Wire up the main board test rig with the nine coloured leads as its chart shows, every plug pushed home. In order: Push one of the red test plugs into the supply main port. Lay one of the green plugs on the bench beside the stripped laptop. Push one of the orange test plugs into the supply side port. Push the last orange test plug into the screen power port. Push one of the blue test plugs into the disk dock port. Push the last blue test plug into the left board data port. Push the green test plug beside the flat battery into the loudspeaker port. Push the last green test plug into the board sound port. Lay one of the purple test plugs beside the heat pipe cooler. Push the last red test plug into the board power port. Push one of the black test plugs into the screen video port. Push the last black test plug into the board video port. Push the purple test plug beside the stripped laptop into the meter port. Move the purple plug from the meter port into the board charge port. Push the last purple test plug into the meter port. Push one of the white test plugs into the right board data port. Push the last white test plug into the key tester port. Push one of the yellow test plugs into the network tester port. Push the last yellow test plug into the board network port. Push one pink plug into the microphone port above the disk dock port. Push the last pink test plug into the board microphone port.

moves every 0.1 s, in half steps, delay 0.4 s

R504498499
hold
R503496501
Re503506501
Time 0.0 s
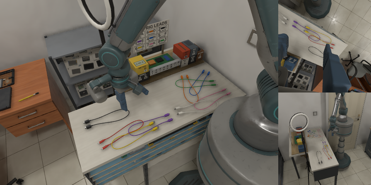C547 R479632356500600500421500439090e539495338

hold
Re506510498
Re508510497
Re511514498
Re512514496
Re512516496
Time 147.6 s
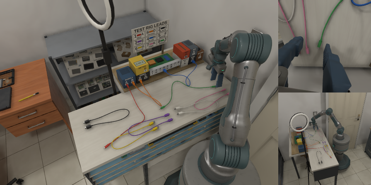C547 R615702463504600500489500599060e594589382

R499500496503498501460
R500508493516498501460
R500516486529500504460
R500520478539500507460
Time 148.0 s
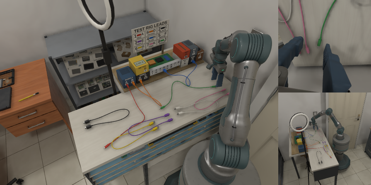C547 R615702463505600501491500600060e594589382

R499520481542498508500
R500516483535498505500
R501514487527500503500
R501518494
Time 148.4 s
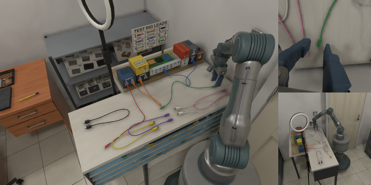C547 R615705461503599515490485598015e594585375

R502522503
R500522507500500500500
R499518506
R498512501
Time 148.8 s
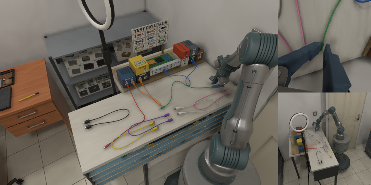C547 R616709459499593537491463592013e596582370

R498508501
R498506501
hold
hold
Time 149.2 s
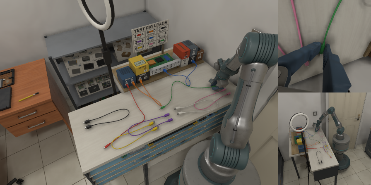C547 R616714460499593538491463592013e597584374

R498506501502500499496
hold
hold
R498506501502500499497
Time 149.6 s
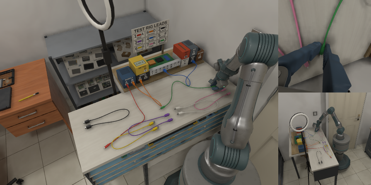C547 R616714460498593537491463592012e597585374

hold
hold
R498502501
R498492501
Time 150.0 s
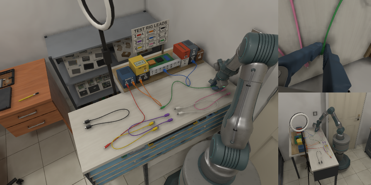C547 R616714460498593537491463592008e597585374

R498478501
R499460496
R498452494
R501456497
